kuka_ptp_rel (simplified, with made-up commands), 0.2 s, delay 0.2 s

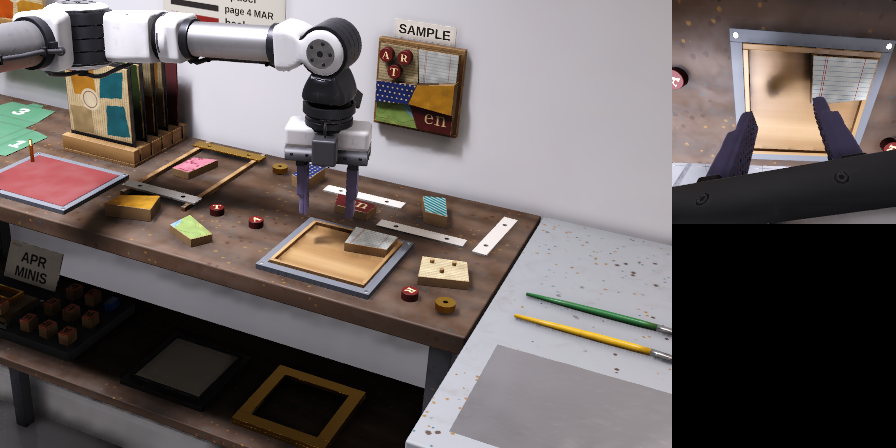R joints -17 83 86 96 97 94 -104, 700 -279 66, 1 -2 -100, 43 -90 2, 53. Torso joints 622. Camera -239 -882 592, 76 48 -44, 55 -83 5

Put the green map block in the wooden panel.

PTP_REL {A1 -8.53, A2 -1.80, A3 0.05, A4 8.76, A5 0.59, A6 1.81, A7 -13.22}
